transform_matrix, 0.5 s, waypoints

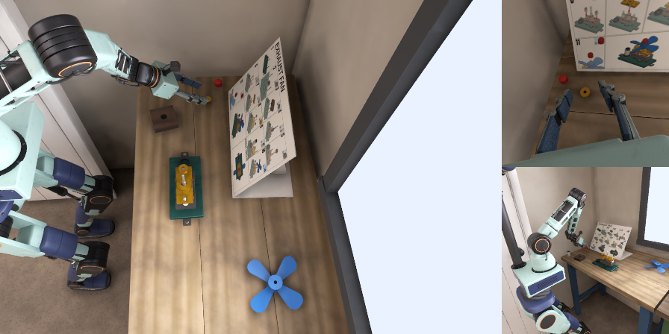R 561 269 75, 71 22 -67, 29 -96 -1, 60. Base. Camera 568 -545 1058, 12 46 -88, 99 -11 8
matrix: 0.642 0.289 0.710 0.561 0.189 -0.957 0.219 0.269 0.743 -0.006 -0.669 0.075; gripper: 0.060
base: 0.000 0.000 0.000

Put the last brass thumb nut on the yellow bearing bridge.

matrix: 0.603 0.337 0.723 0.561 0.218 -0.941 0.257 0.278 0.767 0.003 -0.641 0.072
